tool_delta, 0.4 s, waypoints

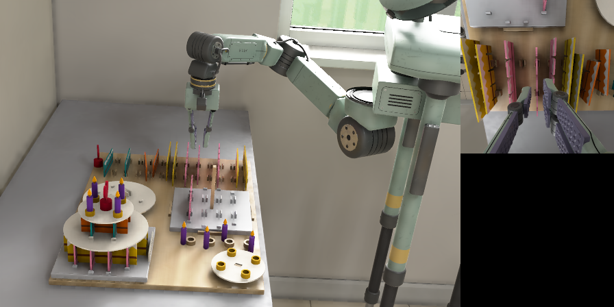R -31 662 1471, 0 100 0, -100 0 -1, 18. Camera 1570, 3 43 90, 100 -7 0

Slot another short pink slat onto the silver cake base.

R500500542500500498500
